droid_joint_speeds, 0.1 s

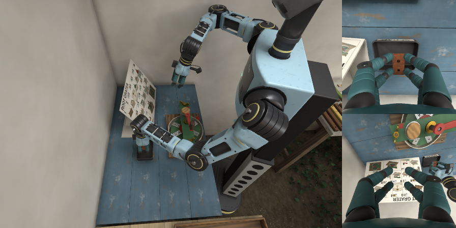R joints 85 42 -89 126 70 -85 -17, 413 -87 301, 26 5 -96, -20 98 0, 23, tips 18 -20 131, 19 20 131, -19 19 131, -19 -20 131. L joints 26 11 -26 68 20 -88 -50, 502 190 47, 0 0 -100, -36 93 0, 20, tips 18 17 130, 19 -19 131, -19 -19 131, -19 17 130. Torso joints 875. Base. Camera 244 607 959, 16 -59 -79, -96 -29 2

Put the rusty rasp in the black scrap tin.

[0.00, -0.01, 0.00, 0.01, 0.00, -0.01, 0.01, 0.79, 0.000, 0.000, 0.000, 0.000, 0.000, 0.000, 0.000, 0.000, 0.000, 0.000, 0.000, 0.000, 0.05, -0.11, -0.05, -0.53, -0.04, 0.44, -0.07, 0.96, 0.000, 0.000, 0.000, 0.000, 0.000, 0.000, 0.000, 0.000, 0.000, 0.000, 0.000, 0.000, 0.000, 0.000, 0.000, 0.00]
